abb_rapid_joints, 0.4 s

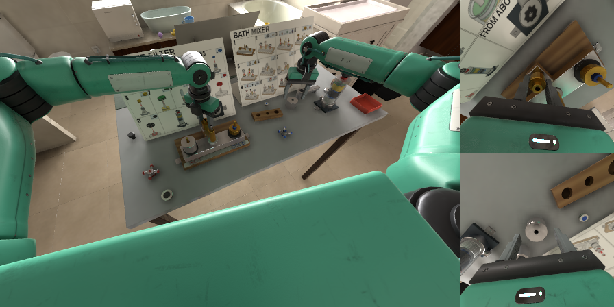R joints 90 58 -95 82 -89 85 -137, 645 -454 61, -1 0 -100, 32 95 -1, 71. L joints 96 15 -100 95 95 -81 -144, 551 -27 83, 0 0 -100, -69 -72 0, 33. Torso joints 599. Base. Camera 123 -19 526, 52 -13 -85, -24 -97 0
T_ROB_R: MoveAbsJ [89.9,58.4,-95.4,82.0,-89.5,84.9,-137.5], vmax, fine, tool0;
T_ROB_R: g_MoveTo 71.0;
T_ROB_L: MoveAbsJ [96.2,14.7,-99.9,95.1,95.1,-80.9,-144.4], vmax, fine, tool0;
T_ROB_L: g_MoveTo 33.4;
Set_torso [599.5];
Set_base [0.0,0.0,0.0];

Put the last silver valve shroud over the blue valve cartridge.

T_ROB_R: MoveAbsJ [89.9,58.4,-95.4,82.1,-89.5,84.8,-137.5], vmax, fine, tool0;
T_ROB_L: MoveAbsJ [97.2,14.5,-101.0,94.9,96.0,-79.7,-105.7], vmax, fine, tool0;
T_ROB_L: g_MoveTo 48.4;
